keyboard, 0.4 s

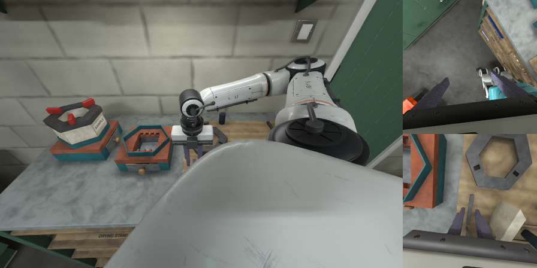R -29 469 371, 0 100 2, 100 0 2, 30. L -391 95 -228, 0 100 0, 47 0 88, 128. Base. Head -62 41. Camera 1350, 0 66 75, 100 0 0

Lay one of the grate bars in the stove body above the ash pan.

R> d1 f6 s2 k1
